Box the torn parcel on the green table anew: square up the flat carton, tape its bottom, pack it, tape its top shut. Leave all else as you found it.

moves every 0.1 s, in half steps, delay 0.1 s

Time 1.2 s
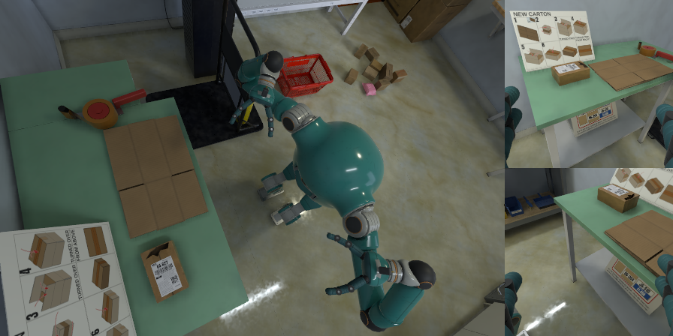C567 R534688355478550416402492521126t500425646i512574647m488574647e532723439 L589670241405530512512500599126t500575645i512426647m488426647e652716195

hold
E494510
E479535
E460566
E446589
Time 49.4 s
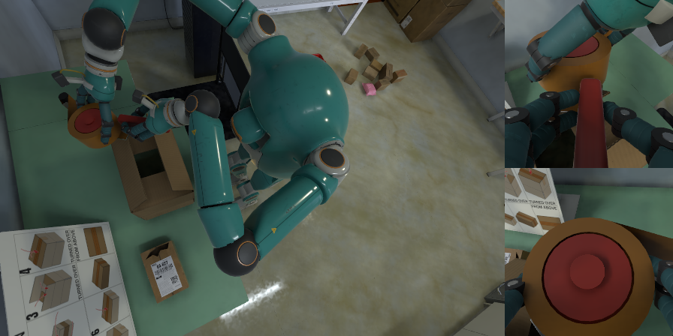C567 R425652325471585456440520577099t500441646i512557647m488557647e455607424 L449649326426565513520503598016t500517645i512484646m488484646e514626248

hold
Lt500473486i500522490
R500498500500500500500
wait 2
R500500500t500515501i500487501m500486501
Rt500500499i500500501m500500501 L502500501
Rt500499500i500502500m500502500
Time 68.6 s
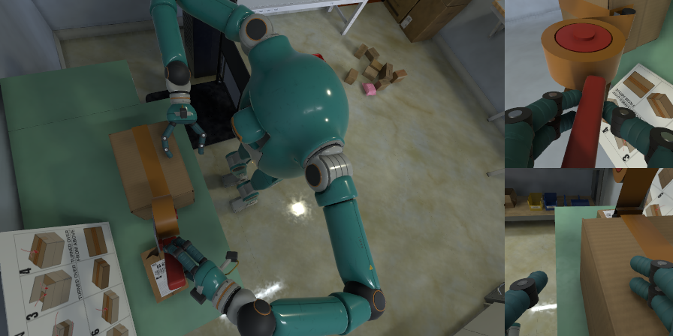C567 R479683323516549414404488476080t500451645i512548647m488548647e455640445 L483654246427544553512584448016t500519646i512487646m488484646e597649222

L504498486
L498498499i500520490m500523488
hold
R502512501t500496500i500505500m500499501 L503502499503498497500
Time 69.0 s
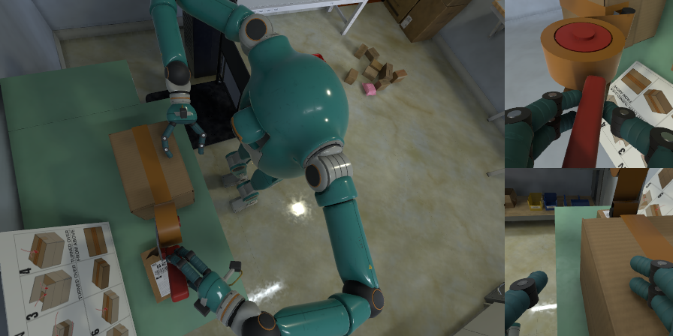C567 R479683323516549414404488476080t500451645i512548647m488548647e455640445 L484653244427543553512585448016t500519646i512487646m488485645e597650222

R500494504t500490500i500510500m500506501 L517516490516492489500
R497476512m500508501e507456508 L533532480529486480500
R488466532m500509500 L542540475535482476500
R477470551 L542540475533480475500
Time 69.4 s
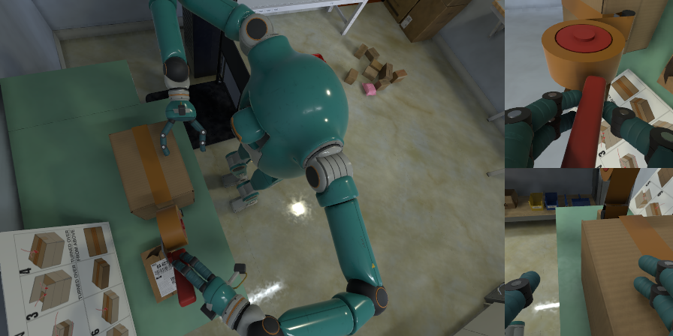C567 R478678327516550415403490476097t500442645i512557647m488555648e457632448 L490659240428544554527589464016t500519646i512486646m488485645e603651224

R471484566m500503499e548470565 L538540478530482476500
R467492569e552504576 L532532482527486479500
R466496575500500500500e559516574 L530532483529486480500
R462496584 L535536481532484477500
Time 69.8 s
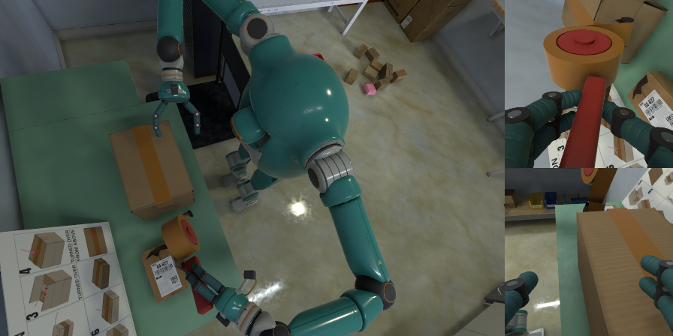C567 R472676339516550415403491476099t500441645i512557647m488558647e465628459 L496666236429545554544588483016t500519646i512486646m488485645e608652226

R459498587498496504500 L539538480533482475500
R455502572492490507500 L541542481534480473500e527498512
R450508552485482513500 L539542480534480473500e527496512
R447516531480476520500 L537542481536480474500e524496511
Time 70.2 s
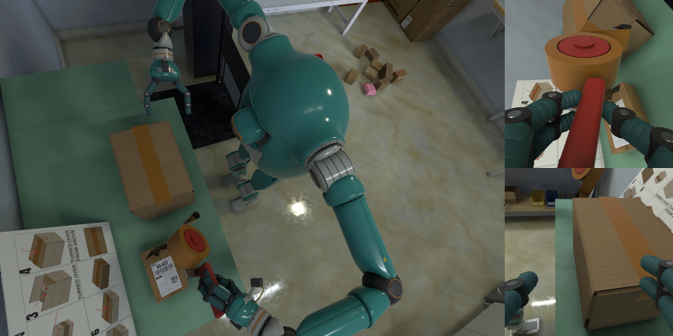C567 R462676357519547414406484471100t500441645i512557647m488558647e480628473 L506675232430547554562577514016t500519646i512486646m488485645e615652229

R447522516476472524500e482562496 L539546482536480474500
R448520508474470528500e476584489 L539540480533482475500t500473488i500520490m500521490e519510511
R448522508474470528500e475596482 L541540481535482476500e517524510
R447524507475470526500e477606474 L539542482536480474500e517522512
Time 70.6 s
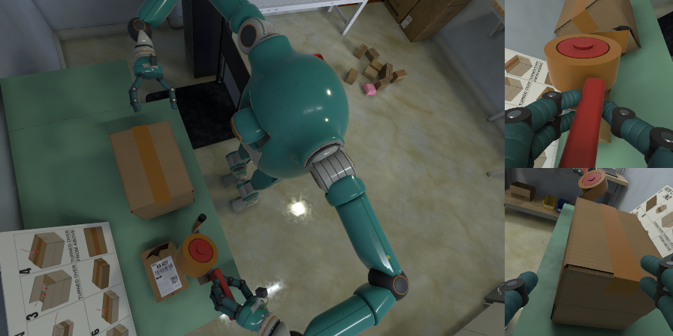C567 R451680360530535411419460457100t500441645i512557647m488558647e475644471 L514685227431547555572557541016t500519646i512486646m488485645e620653231

R445524506475470526500e475612463 L537544486536480474500e514524513
R444520508474470528500e476606450 L537540486533480475500e514522513
R447524507475472526500e474598436 L538544489533482475500e513514510
R447520507475472526500e469574427 L538538489535480476500e511514509
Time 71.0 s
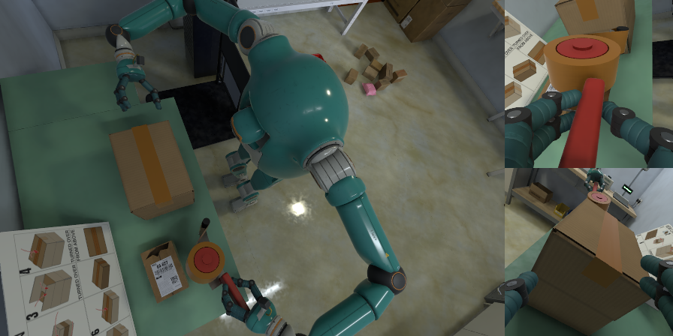C567 R439684362543525414440437451100t500441645i512557647m488558647e470667461 L522694224432547557573529562016t500519646i512486646m488485645e623657233

R455522504474472530500 L536546488535480476500e509524510
R476510500469476545500 L529554489529484480500e501530507
R494502499462480560500 L523564493522488486500e498528505
R500502500460484565500 L517578497513494490500e491536505
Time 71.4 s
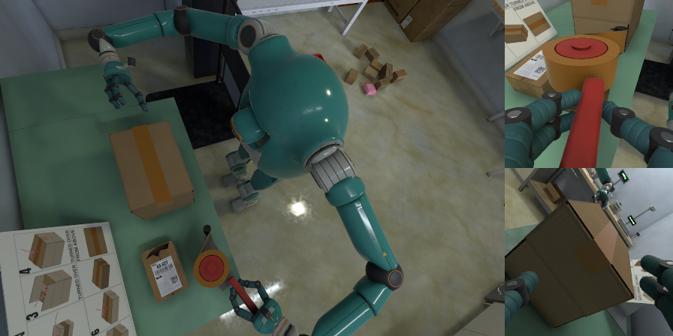C567 R433687362552521417473412461100t500441645i512557647m488558647e466675451 L529706222433547558567503574016t500518646i512486646m488485645e624662235

R500498500460484565500 L508582497506496496500e485546504
R500502500462484564500 L503578499e484548506
R501502498463484562500 L500562500
R502510495467486553500 L502548501
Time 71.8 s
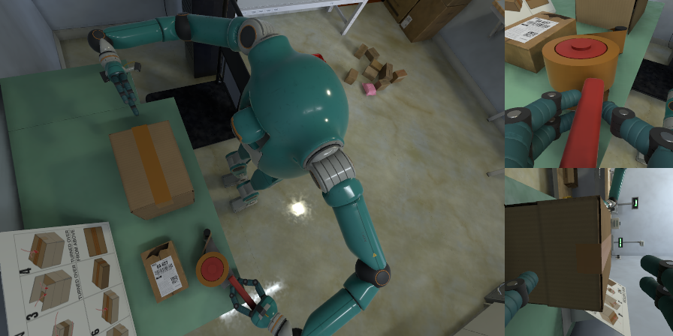C567 R433687362551522417522403488100t500441645i512557647m488558647e467680449 L529722222433547558566500575016t500518646i512485646m488485645e621671236

R505522489472488542500 L502536501502500501500
R506524487477490538500 L500518500t500473487
R506524487477490538500
R506522487476490540500
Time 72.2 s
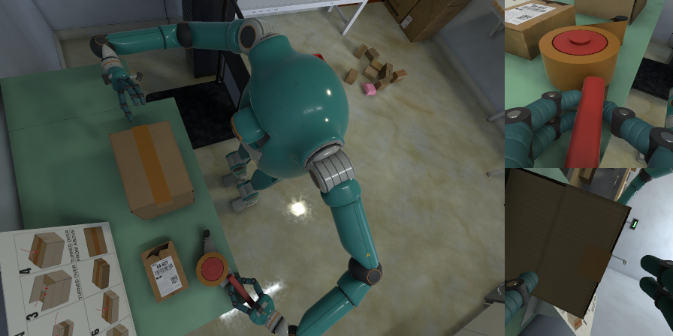C567 R434691360552521417550414509100t500441645i512557647m488558647e469685445 L530727222433546559566500575016t500519646i512486646m488485645e619674237

R506522487476490540500e507518490 L500500500
R506524487477490538500e507516490
R506524487477490538500
R506524487477490538500
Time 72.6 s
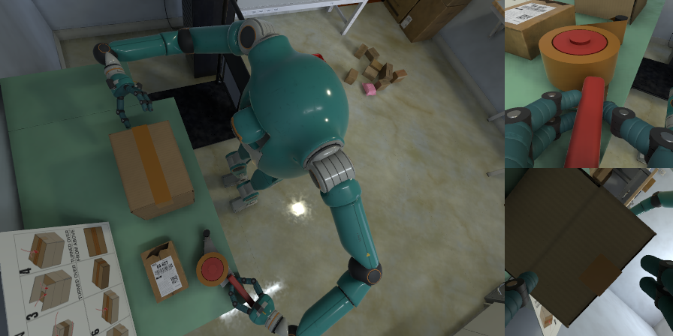C567 R435696357552521417571435527100t500441645i512557647m488558647e470689442 L530727222433546559566500575016t500519646i512486646m488485645e619674237

R505520489480492535500
R502512495489496519500
hold
R500500500500500500500
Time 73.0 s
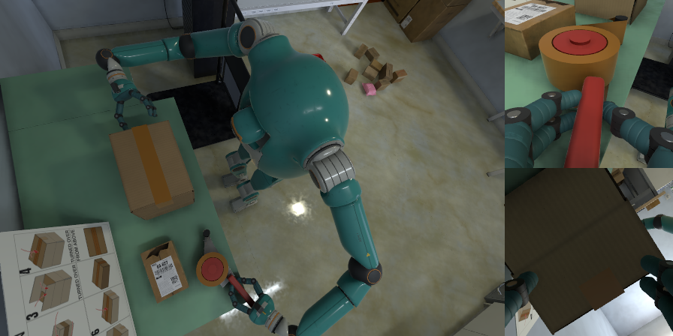C567 R436699356551522417579450536100t500441645i512557647m488558647e471692440 L530727222433546559566500575016t500519646i512486646m488485645e619674237

hold
L500500500498500499500t500481492i500513494m500514494
Lt500495499i500503499m500503499
Lt500501500i500499500m500499500
Lt500503500i500498500m500498500
Lt500503500i500497500m500497500
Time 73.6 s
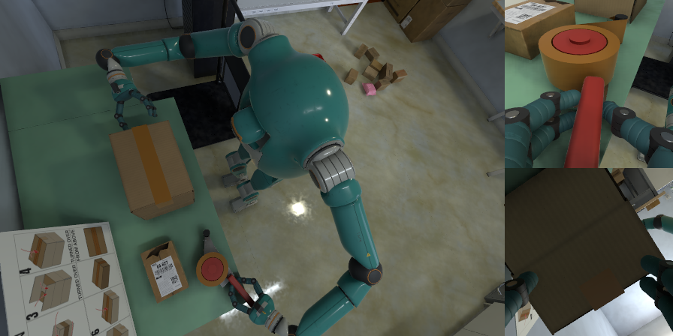C567 R436699355551522417579450536100t500441645i512557647m488558647e471692440 L530727222434547558566500575019t500520647i512484646m488484646e619674237

Lt500505499i500494500m500495500
Lt500510499i500489500m500489500
Lt500508500i500490501m500491501
Lt500504500
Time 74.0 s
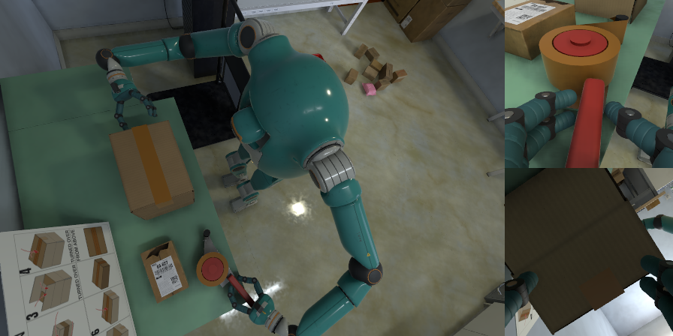C567 R436699356551522417579450536100t500441645i512557647m488558647e471692440 L530727222433547558566500575035t500528646i512477646m488476646e619674237

Lm500497501
Li500498500
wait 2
L497460501t500505500i500495500m500494500
L492422507498502499500t500509500i500491500m500490500
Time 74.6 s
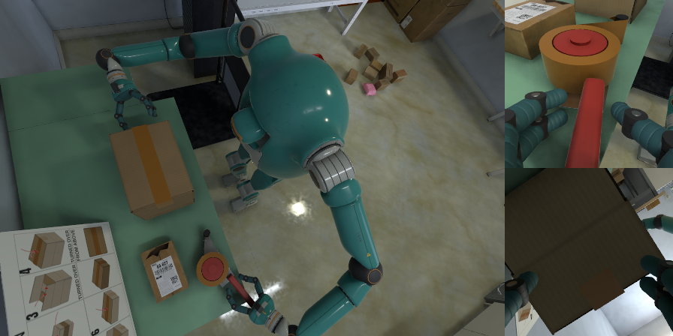C567 R436699355551522417579450536100t500441645i512557647m488558647e471692440 L530726222433547558566500575042t500530646i512471647m488472647e620672236

L479420521498506499500
L467440535498508499500e499460487
L453454547497512497500
L444464556495514496500
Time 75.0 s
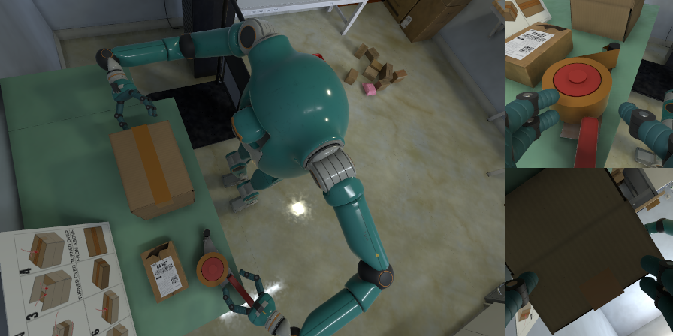C567 R436699356551522417579450536100t500441645i512557647m488558647e471692440 L524711227436548560569501572059t500538646i512463647m488463647e620663233

L436476564495516498500
L431482570495518498500
L428486573495518496500
L428488573495518496500
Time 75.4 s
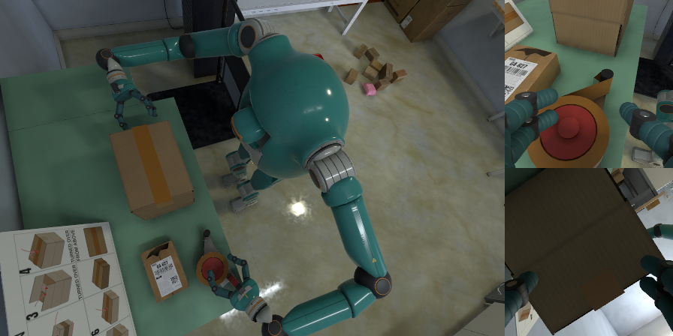C567 R436699356551522417579450536100t500441645i512557647m488558647e471692440 L511706242446553566578501563059t500539646i512463647m488462647e610662228

L428488573494518495500
L428486573493518497500
L428486573495518498500
L428486573495518496500
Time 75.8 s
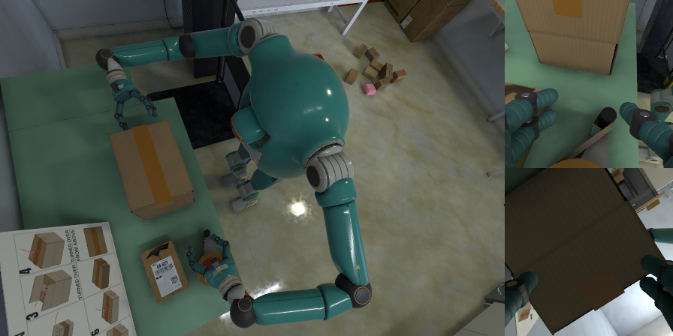C567 R436699355551522417579450536100t500441645i512557647m488558647e471692440 L496703258457557570586501552059t500539646i512463647m488462647e593665224

L428486573495518496500
L434486569495516496500
L458492545496510498500
L485496515
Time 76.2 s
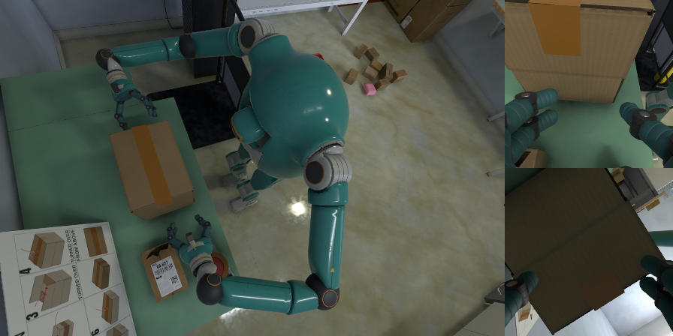C567 R436699356551522417579450536100t500441645i512557647m488558647e471692440 L482701273468561573592500540059t500539646i512463647m488462647e574669224

L500500500500500500500
hold
R501500498 L499500502
R508506486 L493506515
